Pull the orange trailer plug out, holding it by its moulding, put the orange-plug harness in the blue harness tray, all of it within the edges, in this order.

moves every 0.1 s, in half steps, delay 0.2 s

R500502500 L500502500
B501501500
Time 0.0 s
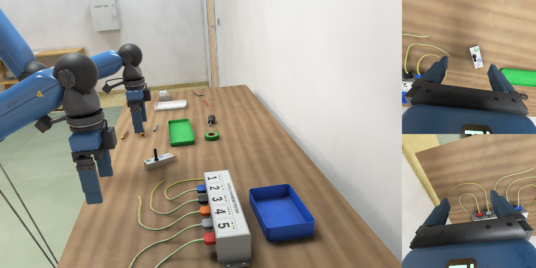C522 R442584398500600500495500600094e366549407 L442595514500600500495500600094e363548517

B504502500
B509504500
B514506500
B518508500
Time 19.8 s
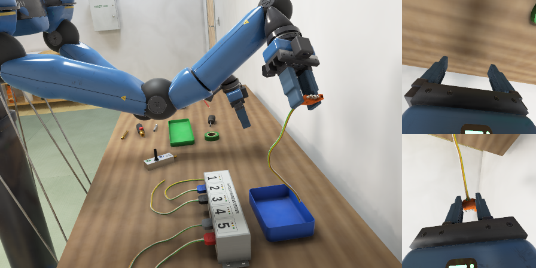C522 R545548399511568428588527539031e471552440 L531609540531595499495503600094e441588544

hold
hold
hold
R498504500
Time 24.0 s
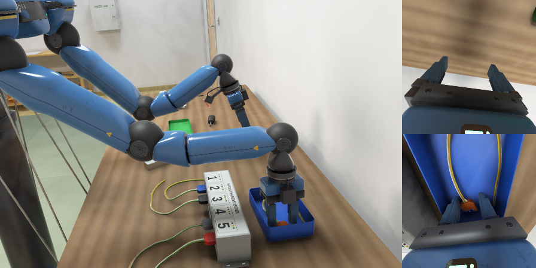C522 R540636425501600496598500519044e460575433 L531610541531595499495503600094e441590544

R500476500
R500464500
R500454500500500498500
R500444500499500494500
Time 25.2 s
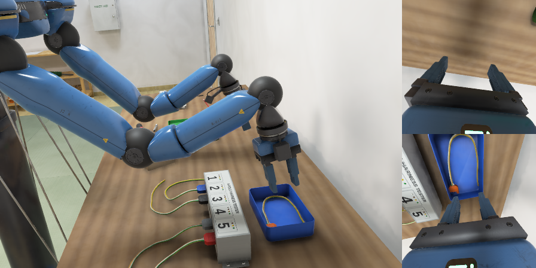C522 R542606425519598494597483519044e457579434 L531610541531595499495503600094e441590544

hold
hold
hold
hold
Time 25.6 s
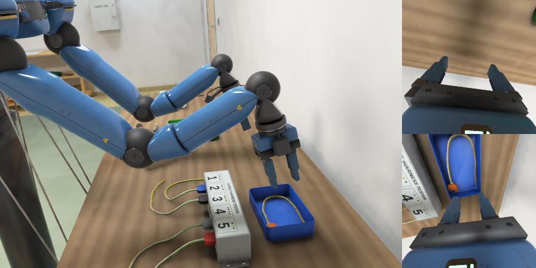C522 R542604425520598494596481519044e457579434 L531610541531595499495503600094e441590544

hold
hold
hold
hold
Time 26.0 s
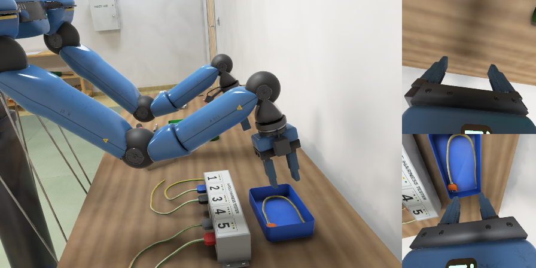C522 R542604425520598494596481519044e457579434 L531610540531595499495503600094e441590544

hold
hold
hold
hold
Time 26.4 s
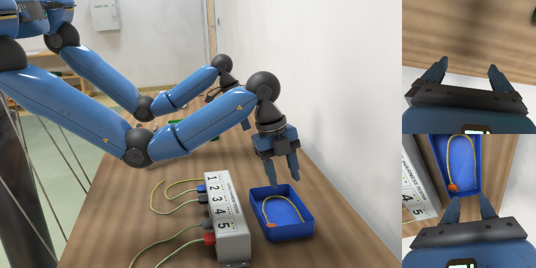C522 R542604425520598494596481519044e457579434 L531610541531595499495503600094e441590544

done
